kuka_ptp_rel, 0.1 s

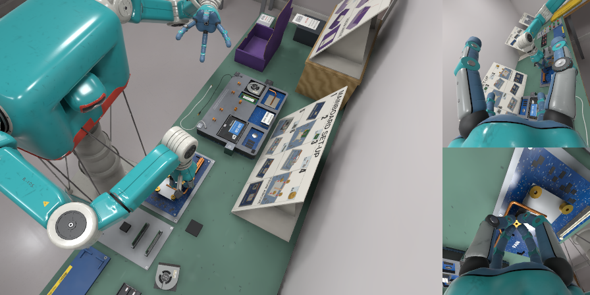R joints 73 32 -62 94 -104 96 97, 459 -84 39, 0 1 -100, -91 41 0, 9, tips 0 -10 122, 11 0 123, 0 12 122, -11 0 122. L joints 17 58 16 128 -58 55 -118, 381 231 315, 31 -95 -7, -95 -31 5, 126, tips 0 73 123, 73 0 123, 0 -73 123, -73 0 123. Torso joints 376. Base. Camera 661 -440 866, -14 53 -84, 92 37 8

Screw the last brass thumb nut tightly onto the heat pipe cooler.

R: PTP_REL {A1 -0.55, A2 -0.40, A3 0.81, A4 -0.11, A5 -0.67, A6 0.75, A7 12.11}
R: GRIP(0.0)
